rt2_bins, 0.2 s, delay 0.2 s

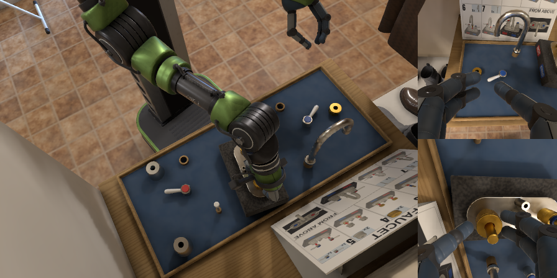R 656 -131 103, -14 3 -99, -96 22 14, 35, tips 0 -27 145, 12 25 147, -12 25 146. L 491 204 210, 74 -21 -64, -27 -96 0, 17, tips 0 18 145, 12 -17 147, -12 -16 147. Base. Camera 833 -324 914, -40 19 -90, 63 76 -12

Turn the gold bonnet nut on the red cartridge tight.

0 128 128 128 128 128 128 199 128 131 128 128 125 128 128 125 128 128 128 128 128 128 128 220 128 128 128 128 128 128 128 128 128 128 128 128
